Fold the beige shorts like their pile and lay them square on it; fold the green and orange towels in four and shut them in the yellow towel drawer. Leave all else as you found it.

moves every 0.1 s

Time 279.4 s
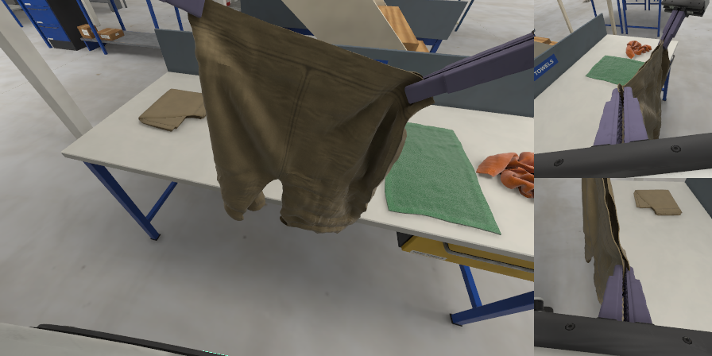C548 R555536329433563539551500586004e634507237 L482515344587544523526500403004e394546296 E509549

R505466498498498497500e492484504 L495496496500502499500
R505468498498499497500e492485504 L496496495500502500500
R504471498499499497500e492485504 L497495495500502500500
R503472498499499498500 L497494495
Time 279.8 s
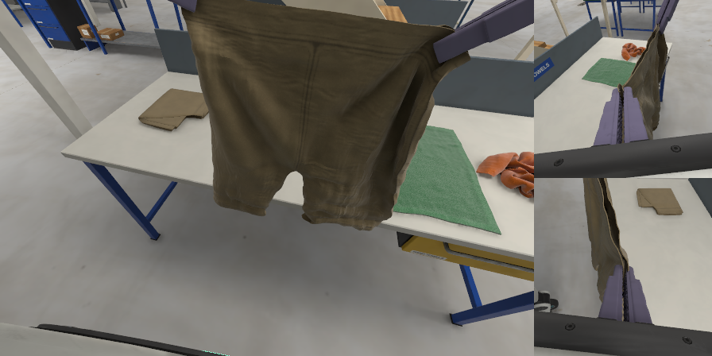C548 R557522329436568536549500587004e631499239 L481513342588543520523500403004e394546296 E509549

R503475498499499498500 L497495496500501500500
R503476498499499498500 L497495496501502500500
R503476498499499498500 L498495496
R503479499499500498500 L498495496500501500500
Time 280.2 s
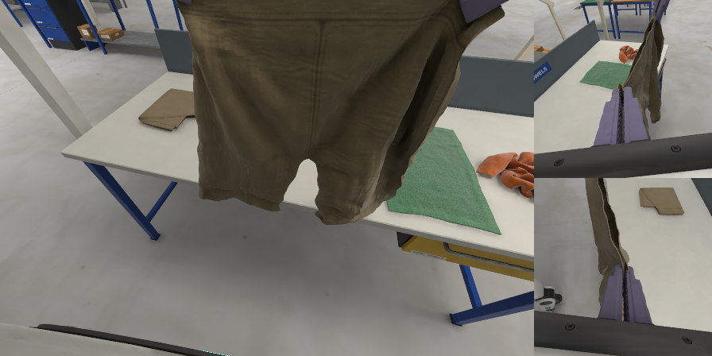C548 R557512328438571534547500588004e627494241 L481510340589542519521500402004e394545296 E509549

R503488499499500499500
hold
hold
R502500501
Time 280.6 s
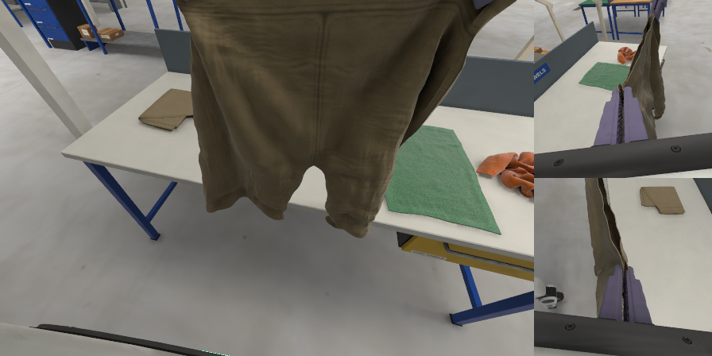C548 R558510328438571533547500588004e626492242 L481510339589542518520500402004e394545296 E509549

hold
hold
hold
hold
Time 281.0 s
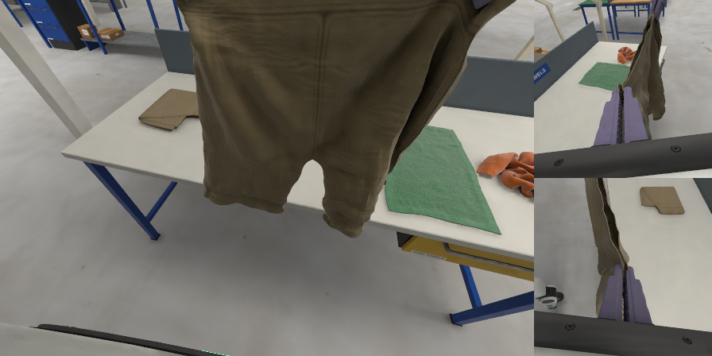C548 R557510328438571533547500588004e625492242 L481510339589542518520500402004e394545296 E509549

hold
hold
hold
hold
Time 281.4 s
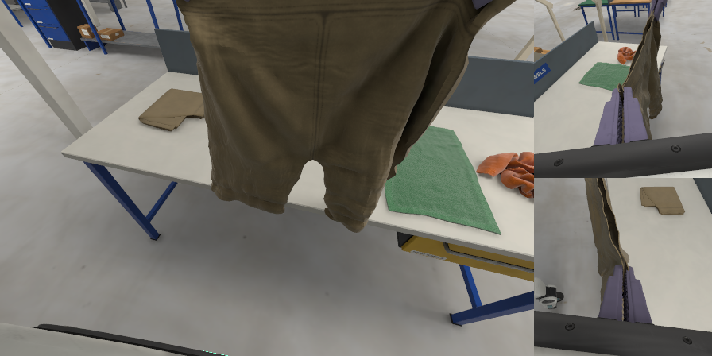C548 R557510328438571533547500588004e625492242 L481510339589542518520500402004e394545296 E509549

hold
hold
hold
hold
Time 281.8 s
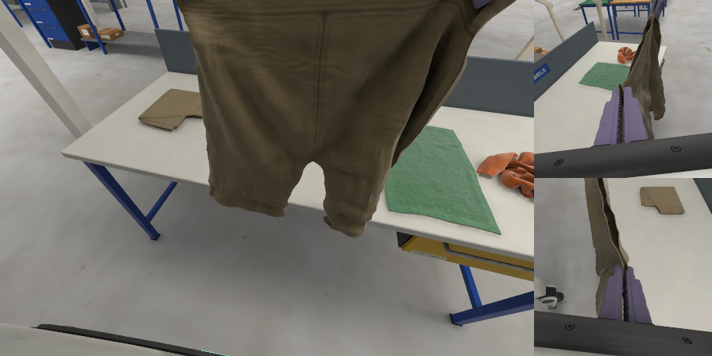C548 R557510328438571533547500588004e625492242 L481510339589542518520500402004e394545296 E509549

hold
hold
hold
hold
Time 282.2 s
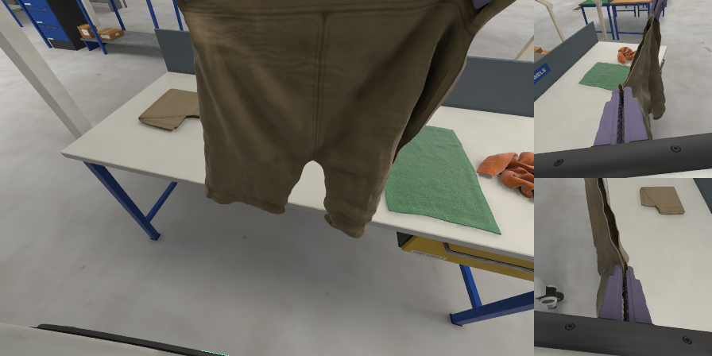C548 R557510328438571533547500588004e625492242 L481510339589542518520500402004e394545296 E509549

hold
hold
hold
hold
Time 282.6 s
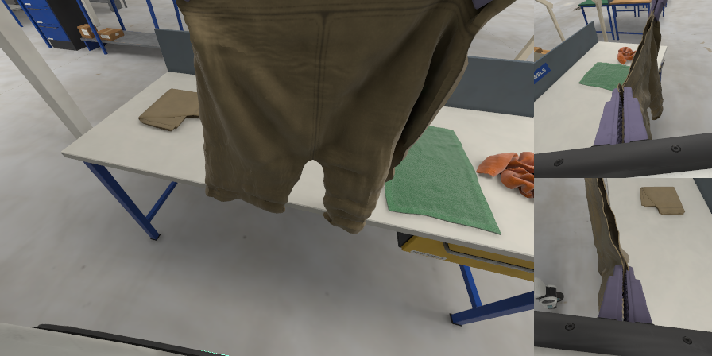C548 R557510328438571533547500588004e625492242 L481510339589542518520500402004e394545296 E509549

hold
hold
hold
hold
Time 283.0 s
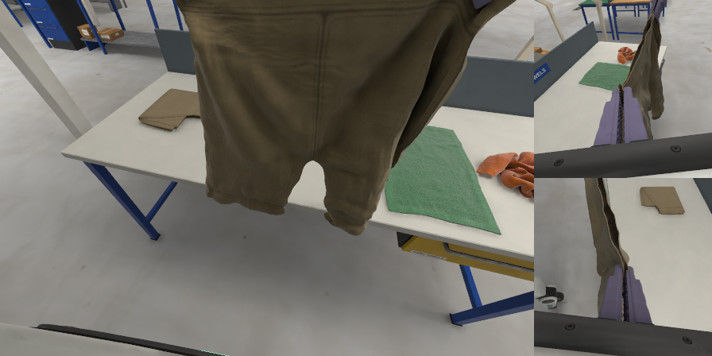C548 R557510328438571533547500588004e625492242 L481510339589542518520500402004e394545296 E509549

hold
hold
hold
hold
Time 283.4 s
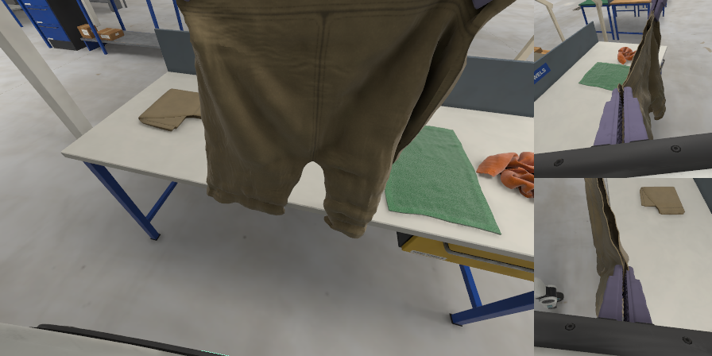C548 R557510328438571533547500588004e625492242 L481510339589542518520500402004e394545296 E509549

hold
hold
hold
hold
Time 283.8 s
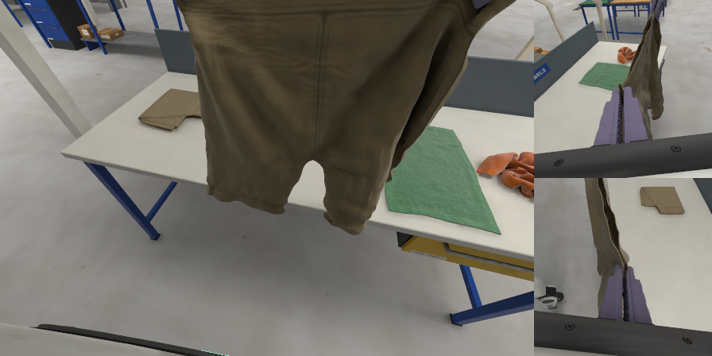C548 R557510328438571533547500588004e625492242 L481510339589542518520500402004e394545296 E509549

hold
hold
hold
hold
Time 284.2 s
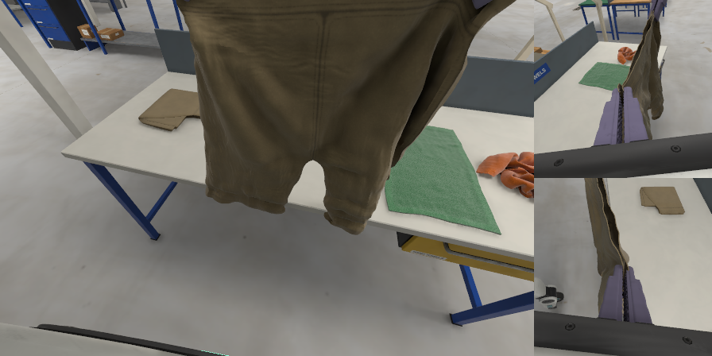C548 R557510328438571533547500588004e625492242 L481510339589542518520500402004e394545296 E509549

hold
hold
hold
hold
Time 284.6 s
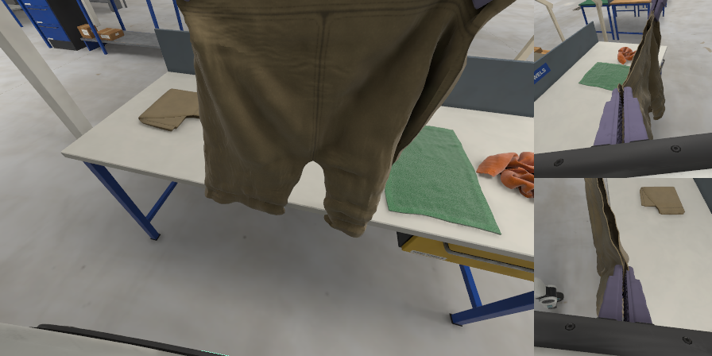C548 R557510328438571533547500588004e625492242 L481510339589542518520500402004e394545296 E509549

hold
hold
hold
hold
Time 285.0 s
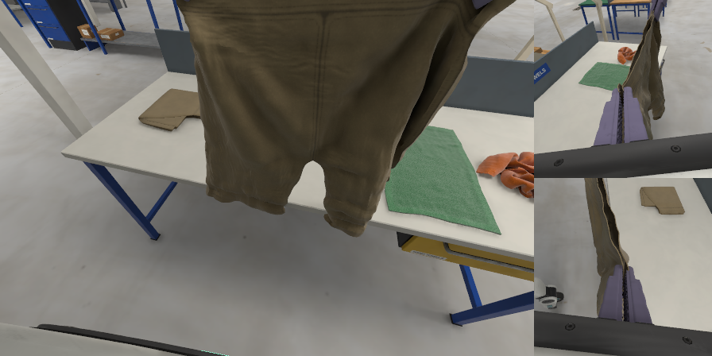C548 R557510328438571533547500588004e625492242 L481510339589542518520500402004e394545296 E509549

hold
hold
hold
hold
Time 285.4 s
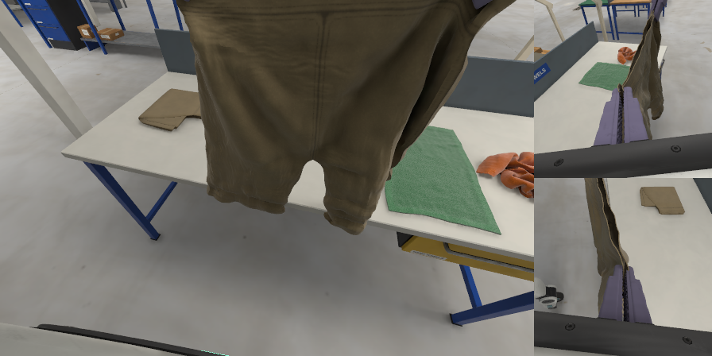C548 R557510328438571533547500588004e625492242 L481510339589542518520500402004e394545296 E509549

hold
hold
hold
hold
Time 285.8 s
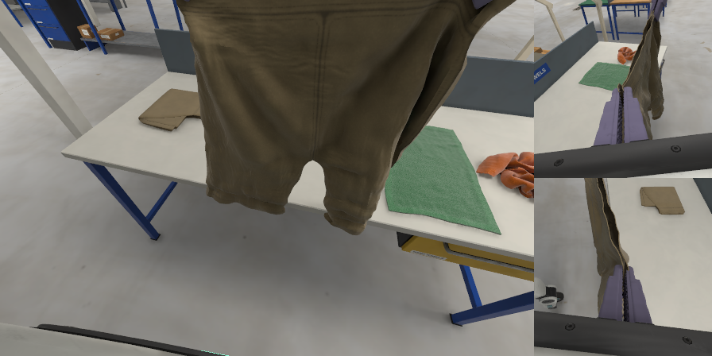C548 R557510328438571533547500588004e625492242 L481510339589542518520500402004e394545296 E509549

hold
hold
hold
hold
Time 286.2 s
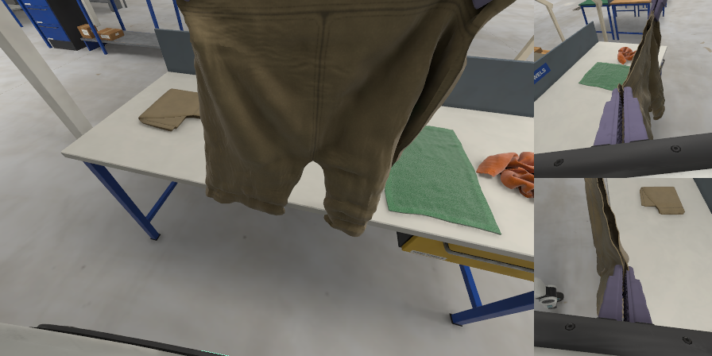C548 R557510328438571533547500588004e625492242 L481510339589542518520500402004e394545296 E509549

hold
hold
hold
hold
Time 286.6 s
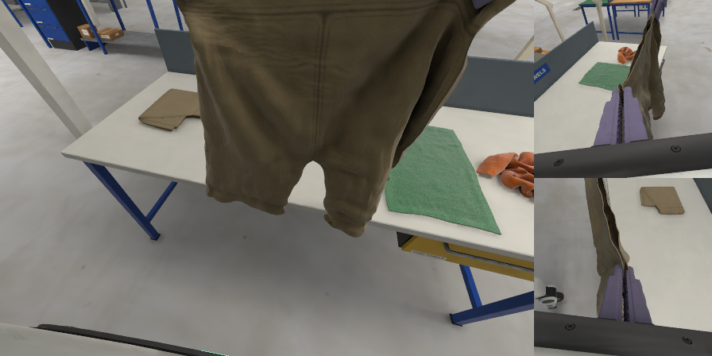C548 R557510328438571533547500588004e625492242 L481510339589542518520500402004e394545296 E509549

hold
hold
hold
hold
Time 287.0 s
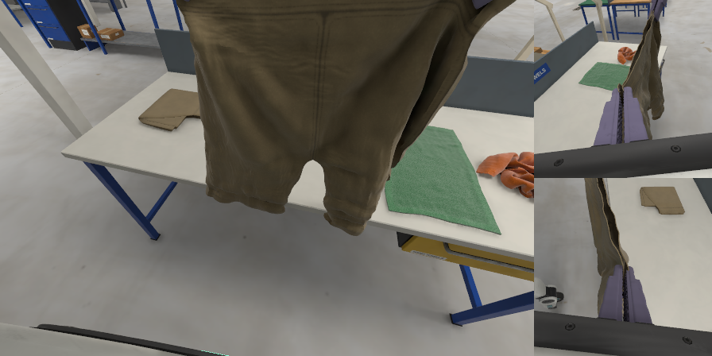C548 R557510328438571533547500588004e625492242 L481510339589542518520500402004e394545296 E509549

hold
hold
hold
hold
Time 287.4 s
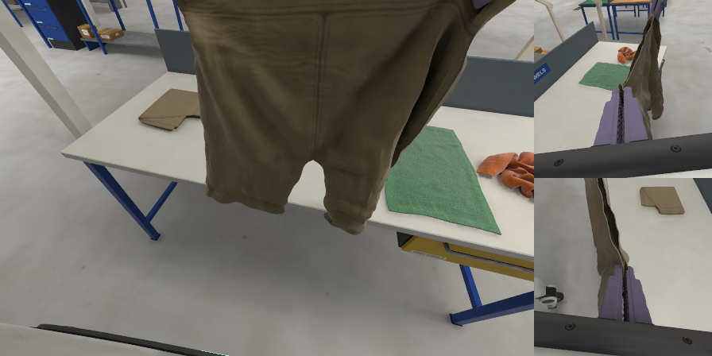C548 R557510328438571533547500588004e625492242 L481510339589542518520500402004e394545296 E509549

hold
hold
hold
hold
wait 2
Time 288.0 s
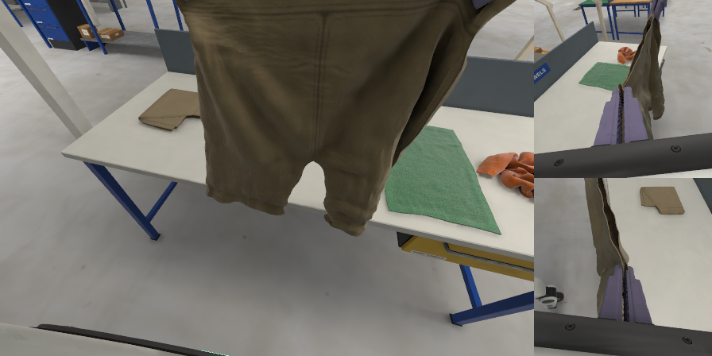C548 R557510328438571533547500588004e625492242 L481510339589542518520500402004e394545296 E509549

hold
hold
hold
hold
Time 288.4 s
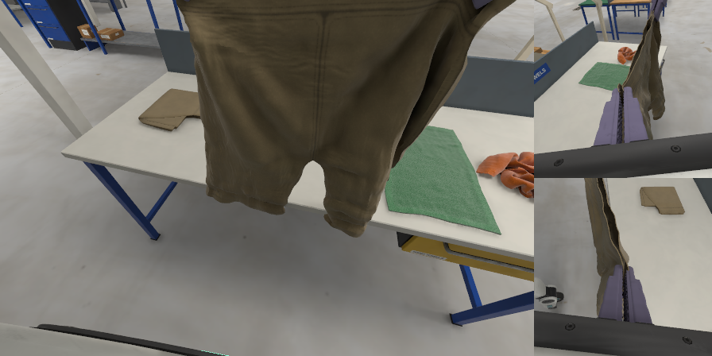C548 R557510328438571533547500588004e625492242 L481510339589542518520500402004e394545296 E509549

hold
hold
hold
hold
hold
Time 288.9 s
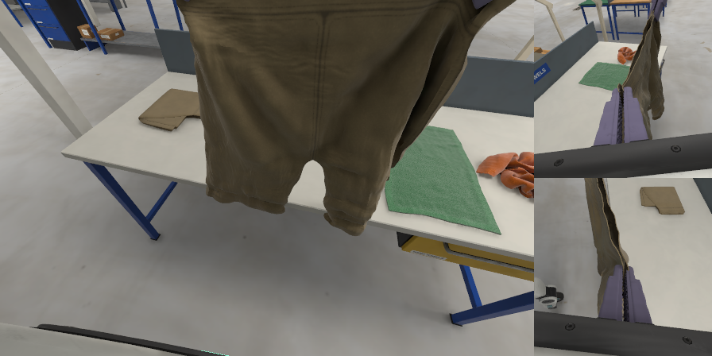C548 R557510328438571533547500588004e625492242 L481510339589542518520500402004e394545296 E509549

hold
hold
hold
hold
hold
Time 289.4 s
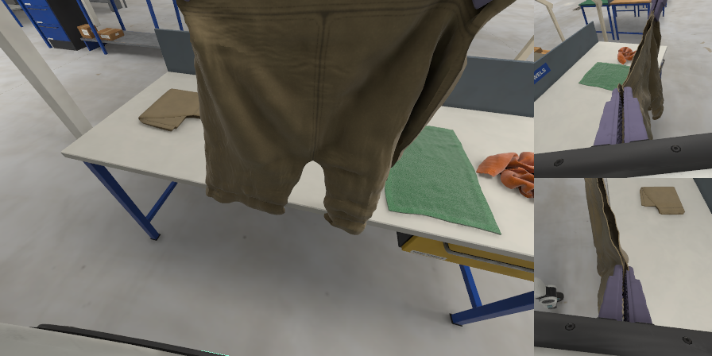C548 R557510328438571533547500588004e625492242 L481510339589542518520500402004e394545296 E509549

R502501502501500497500 L497501502500501500500
R501502503502500494500 L496501505500502499500
R499502504502501492500 L495501507500502498500
R499502504502501491500e490487501 L496501507500502498500
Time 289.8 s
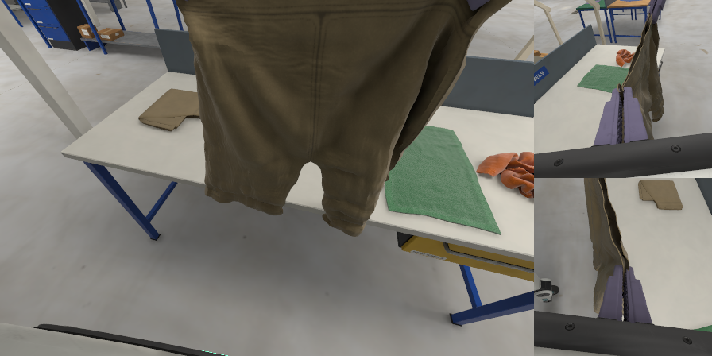C548 R557510329444575534547495588004e623490243 L480510341590540516517500402004e395545296 E509549

R499502504502500491500e489486501 L496501507500503497500
R499503504502500490500 L496501507500503497500
R499503505502500488500 L496502508500504497500
R498503505502500487500 L496502509500504496500
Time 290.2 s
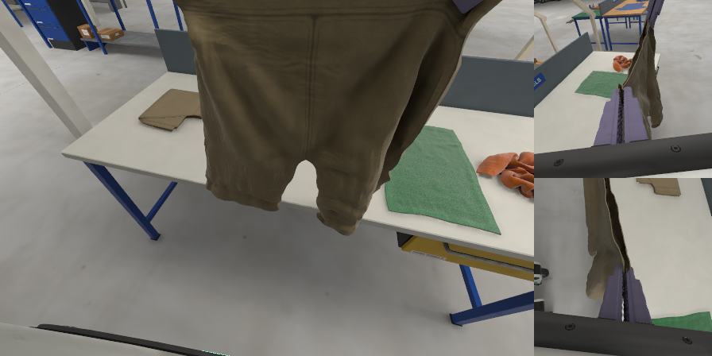C548 R556511330456582536546486588004e618484244 L479510344593535511512499401004e396547297 E509549

R497503506503500486500e485488507 L496501509500504496500
R497503506503500485500e486491510 L496501510500505496500
R497503506503500485500 L496501510501505496500
R497503507503500485500 L496501510501505495500
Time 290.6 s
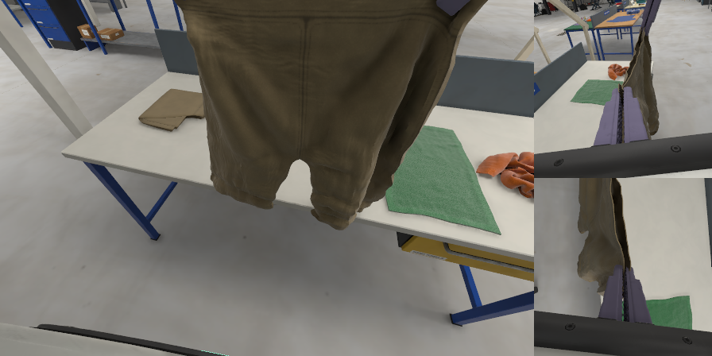C548 R555513333474588540541473587004e611479247 L477511348596529504505499400004e399549299 E509549

R496502506503500485500 L496500510500505495500
R496501505503500486500 L496500510500505495500
R497501505502500486500 L497500509500504496500
R497501505502500487500 L497500508500504496500
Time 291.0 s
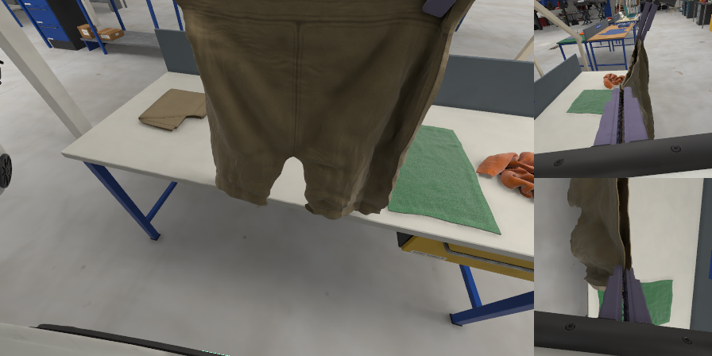C548 R553514335494590543534462586004e602474250 L475511352597522498498499400004e403549301 E509549

R497500505502500488500 L497500507500504496500
R497500504502500489500e486497508 L497501507500504496500
R498500504502500490500e488498509 L497501506500503497500
R498501504502500491500 L498500506500503498500
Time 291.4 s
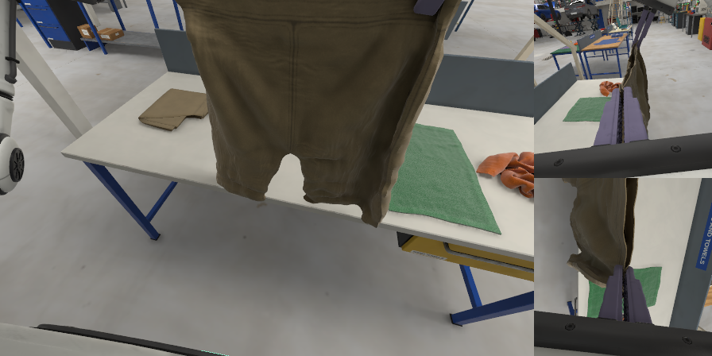C548 R552514337509589546527454585004e596471253 L474511356598517492492499400004e406549304 E509549

R498500502502500491500 L498499505501503498500
R498500502501500492500 L498500504500502498500
L498500503500501498500
hold
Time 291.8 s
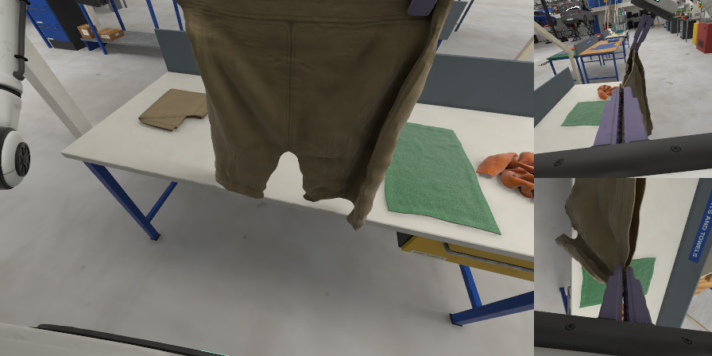C548 R551514338518587547522450584004e591469254 L473512358598514489489500401004e408547305 E509549

hold
hold
hold
hold
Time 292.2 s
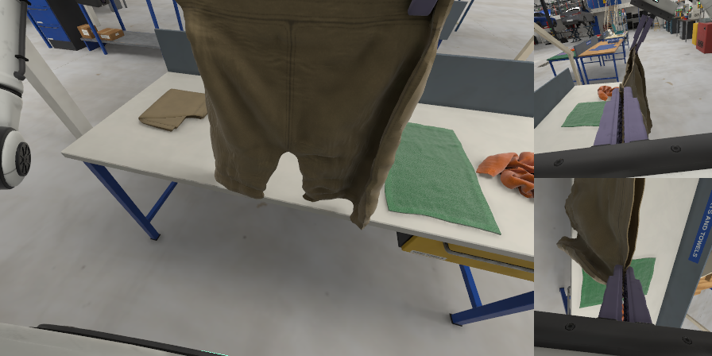C548 R551514338517587547522450584004e591470254 L473511358598514489489500401004e408547305 E509549

hold
hold
hold
hold
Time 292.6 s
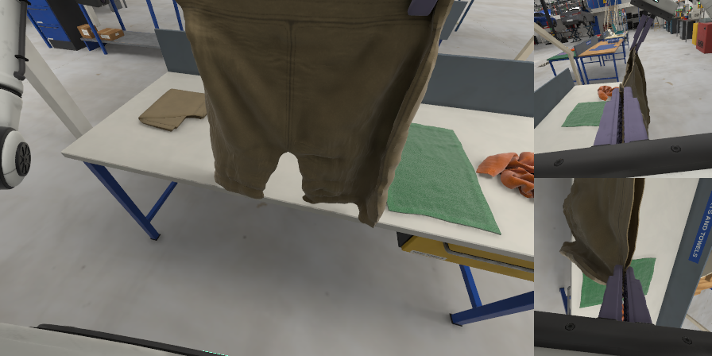C548 R551514338517587547522450584004e591470254 L473511358598514489489500401004e408547305 E509549

hold
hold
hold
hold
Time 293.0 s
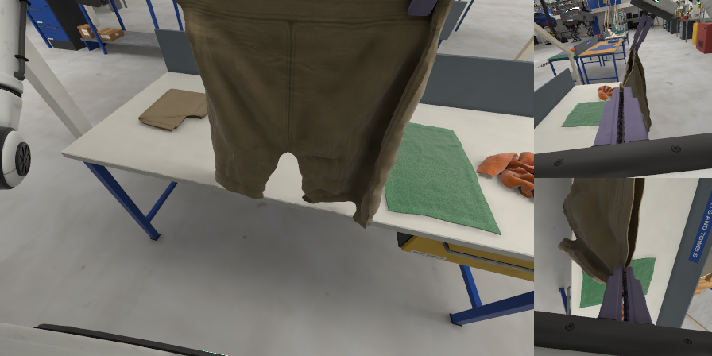C548 R551514338517587547522450584004e591470254 L473511358598514489489500401004e408547305 E509549

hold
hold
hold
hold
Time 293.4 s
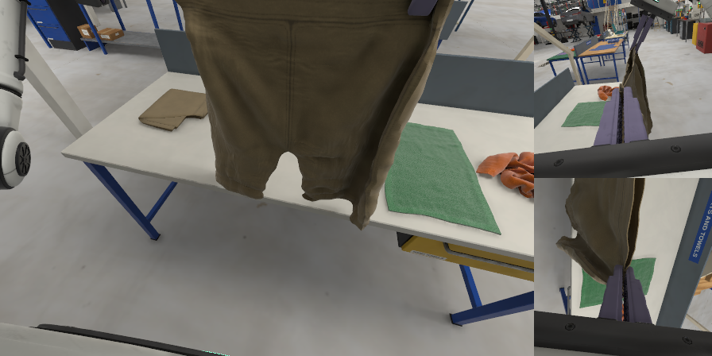C548 R551514338517587547522450584004e591470254 L473511358598514489489500401004e408547305 E509549

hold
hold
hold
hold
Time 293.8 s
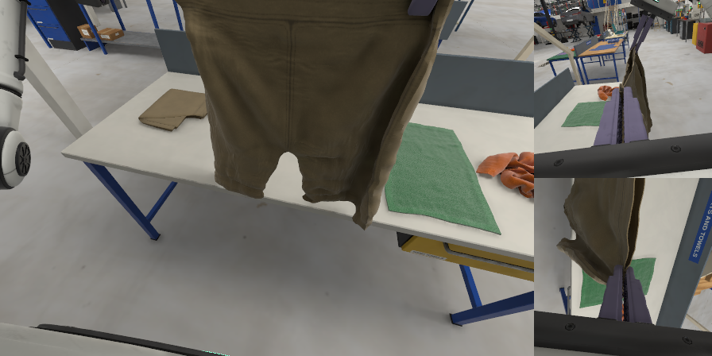C548 R551514338517587547522450584004e591470254 L473511358598514489489500401004e408547305 E509549

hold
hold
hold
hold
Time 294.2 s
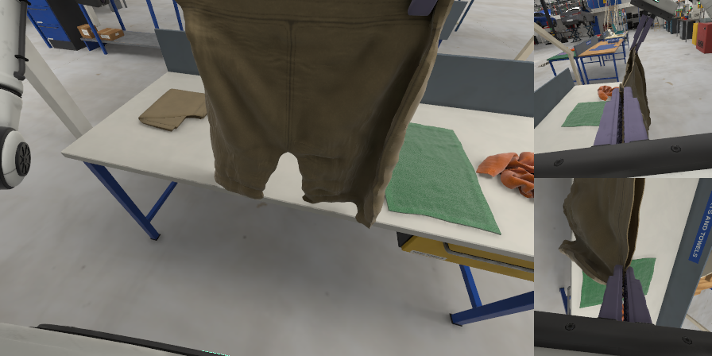C548 R551514338517587547522450584004e591470254 L473511358598514489489500401004e408547305 E509549

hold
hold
R500499503 L500500502504500499500
R500499506 L499500506507501499500
R500500509 L499500509510501499500
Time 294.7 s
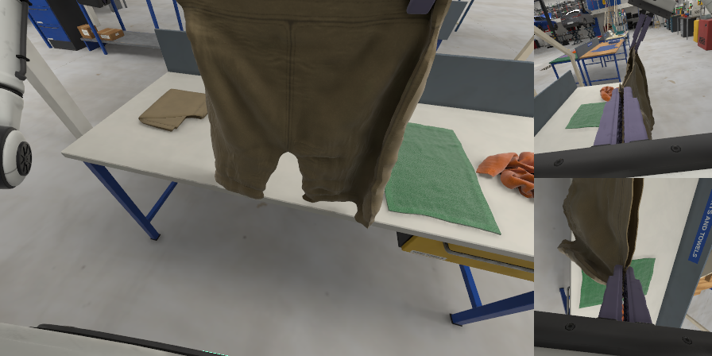C548 R551514340517587547522450584004e590470255 L473512359598514489488505401004e409547306 E509549

R500500511 L500499510511501498500
R500500511 L499499510513501497500
R500499512 L499499511515501497500
R500500514 L499500513516501498500
